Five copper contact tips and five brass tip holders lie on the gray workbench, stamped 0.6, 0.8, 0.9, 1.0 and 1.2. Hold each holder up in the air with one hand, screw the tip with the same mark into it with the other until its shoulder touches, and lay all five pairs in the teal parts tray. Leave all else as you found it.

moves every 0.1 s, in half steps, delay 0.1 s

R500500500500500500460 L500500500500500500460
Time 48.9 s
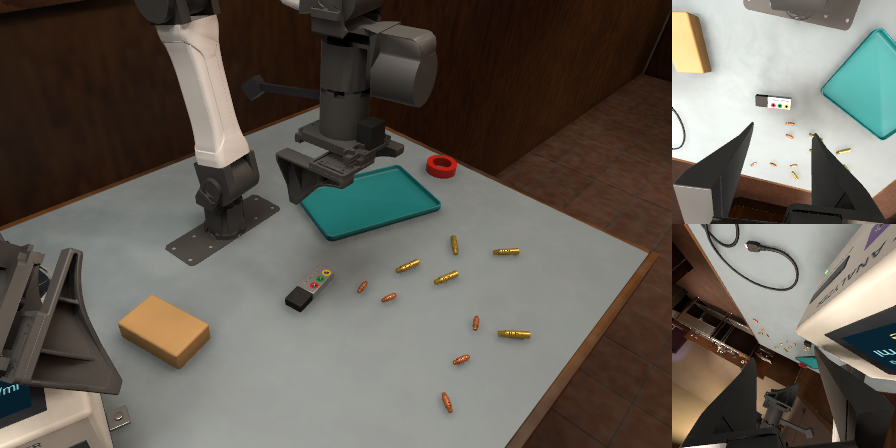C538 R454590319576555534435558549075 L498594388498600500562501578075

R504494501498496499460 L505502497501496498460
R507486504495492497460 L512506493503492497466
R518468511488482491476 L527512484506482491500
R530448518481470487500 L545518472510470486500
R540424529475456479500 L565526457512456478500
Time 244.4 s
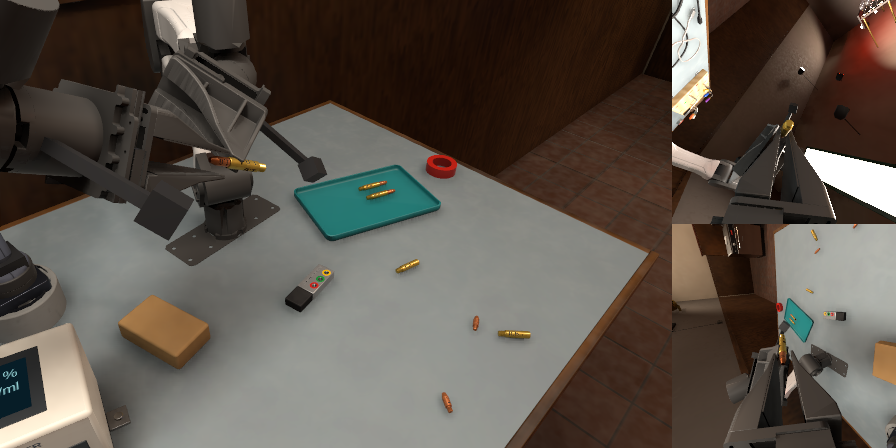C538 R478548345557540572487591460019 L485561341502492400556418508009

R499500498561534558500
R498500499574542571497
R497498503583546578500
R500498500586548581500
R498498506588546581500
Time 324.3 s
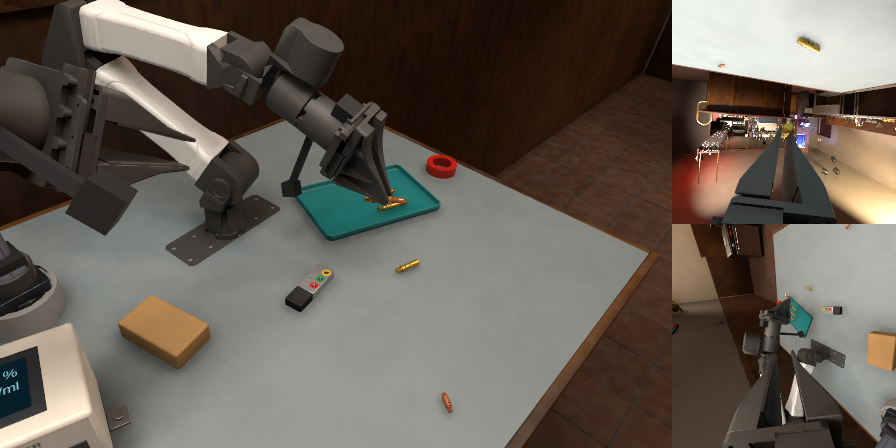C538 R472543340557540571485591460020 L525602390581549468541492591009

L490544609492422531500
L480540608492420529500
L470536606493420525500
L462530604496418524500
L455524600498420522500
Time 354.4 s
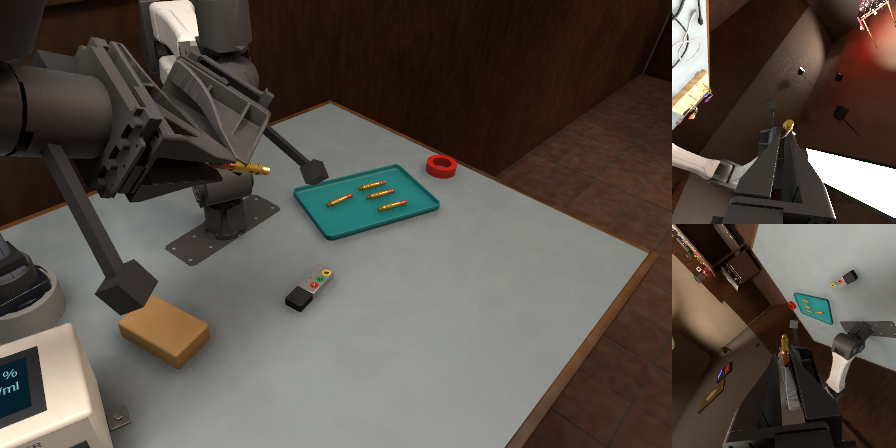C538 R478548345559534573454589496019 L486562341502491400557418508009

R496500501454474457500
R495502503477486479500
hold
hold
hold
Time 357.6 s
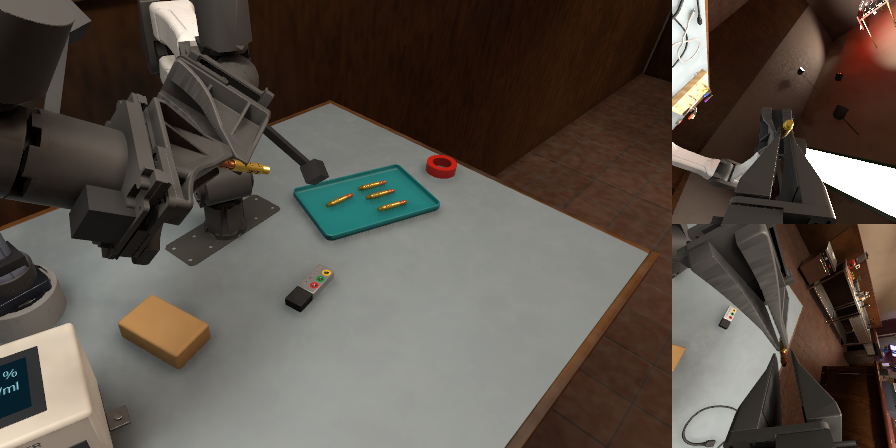C538 R478547345577541549547412499019 L486562341502491400557418508009

R498502499401448412500
R498500499400446409500
R499496502400446407500
R499494502402444408500
R498490501404446409500
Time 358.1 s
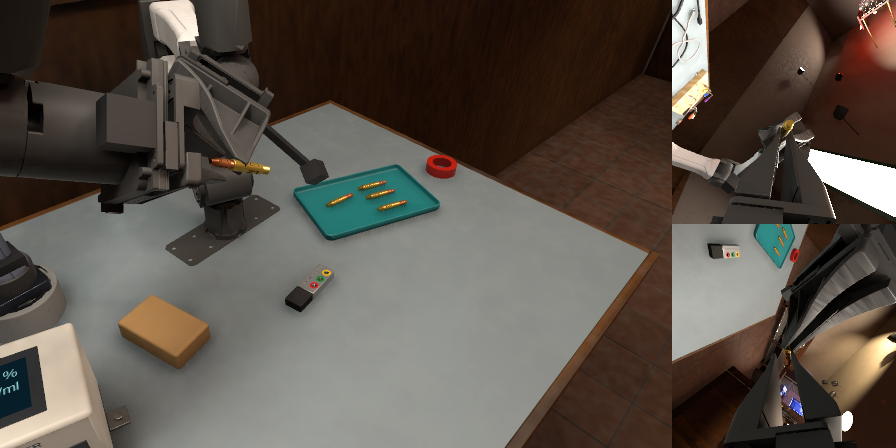C538 R477549346578528555477430568019 L486562341502491400557418508009

R498490501402446408500
R496490501402446408500
R498494499402446408500
R498498499402446410500
R498502499401446412500
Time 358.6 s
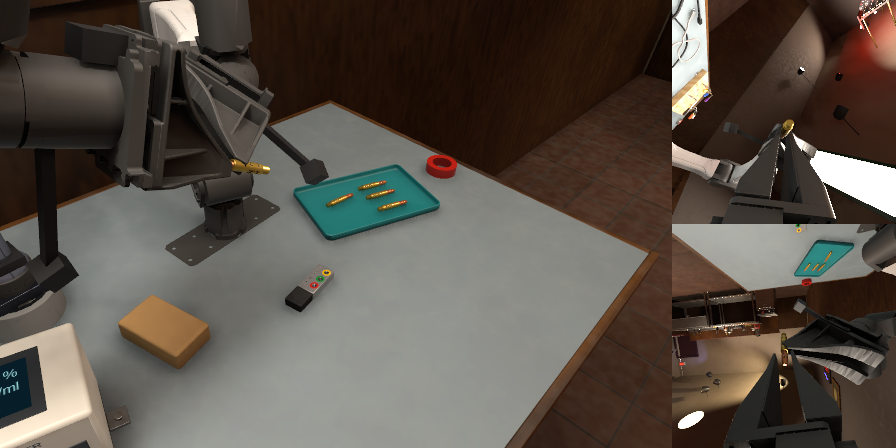C538 R477548346570523568429521567019 L486562341502491400557418508009

R498502501401446412500
R496502501401446412500
R496502499401448412500
R496500499411452421500
R496500501426460435500
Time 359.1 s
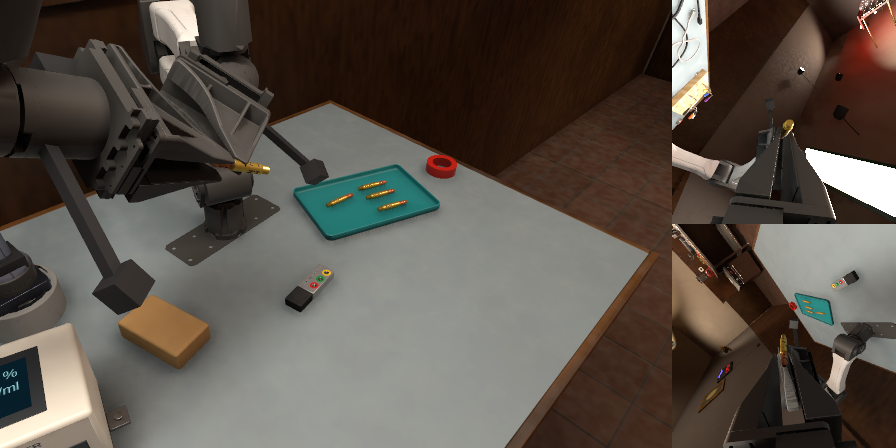C538 R478548345560533573455589496019 L486562341502491400557418508009

R495500503453474459500
hold
hold
hold
R496500499520510520488
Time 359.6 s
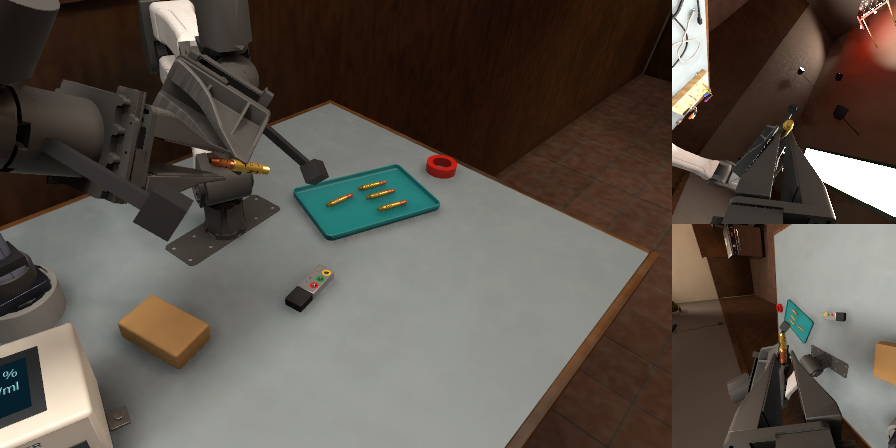C538 R478548345558540571487591460019 L486562341502491400557418508009

R496500499543524540500
R495496503568536563500
R498498499584546580497 L496488499
R497498503592552589500
R498496506598554592500
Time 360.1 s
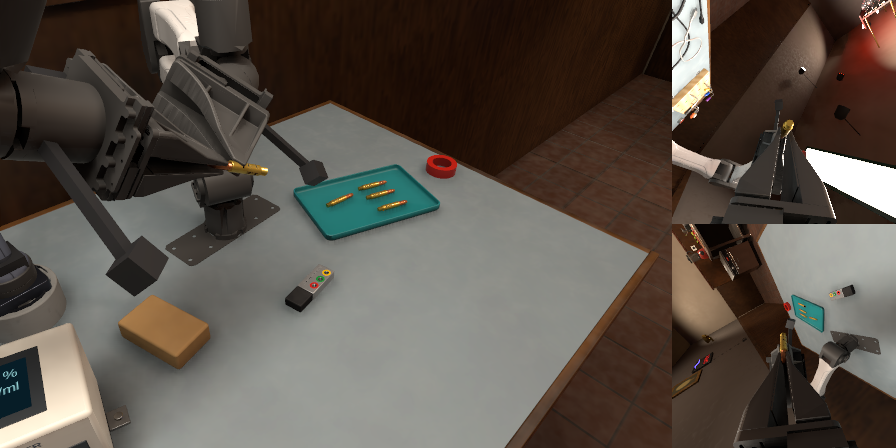C538 R478548345560534573454589496007 L485562341501492400557418508009

R498496506598552590500 L500488500497500497500
R498496506600552591500
R498496506600552591500
R498496506600552591500
R500496506600552591500
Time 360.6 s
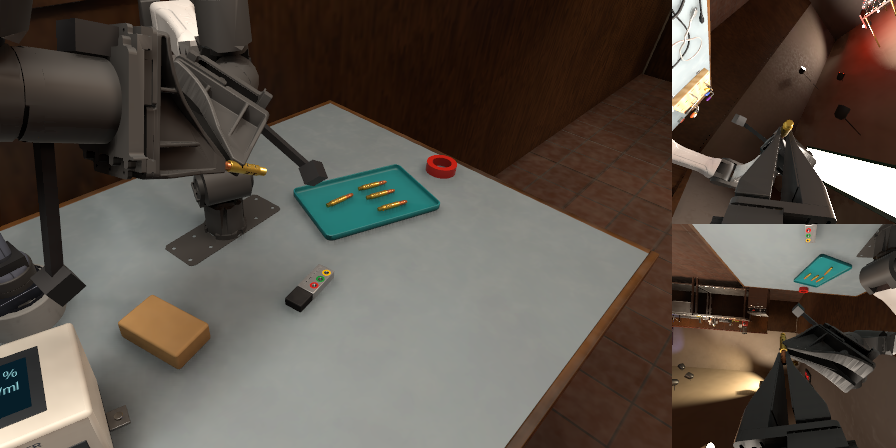C538 R478548345569525568428519567007 L485562341501492400557418508009

R500494506600552591500
R500494506600552591500
R500496506600552591500
R500494506600552591500
R500496506601552589500
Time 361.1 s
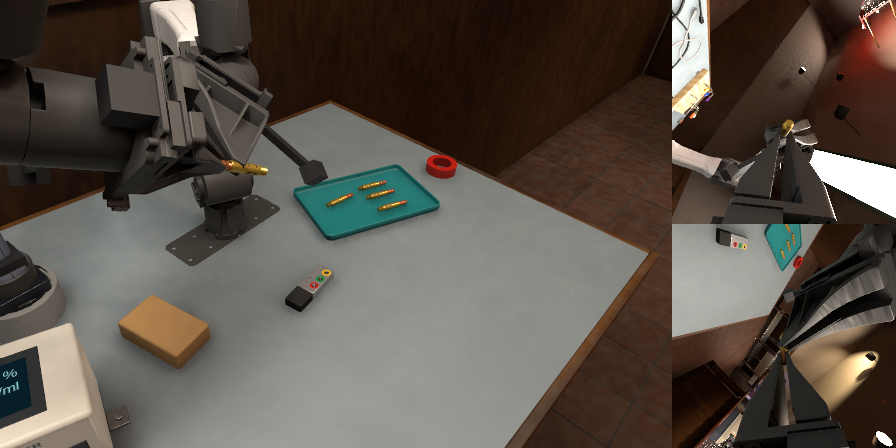C538 R478548345577530556479429567007 L486562341501492400557418508009

R499496504601552589500
R499498504599550586500
R499498504589546579500
R499498504570536562500
R500498500527514524500
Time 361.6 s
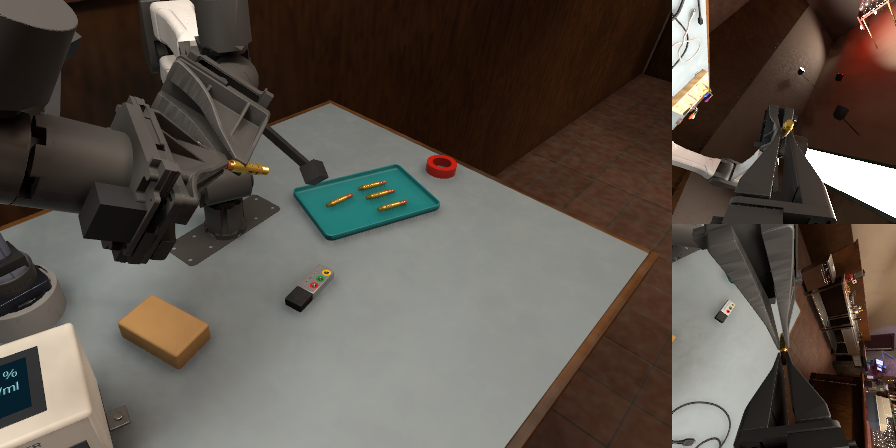C538 R478548345575541551550413497007 L486562341502491400557418508009

R500498500480488480513
R499496502442466445500
R498496506419452425500
R500496506409448414500
R501496502404446409500
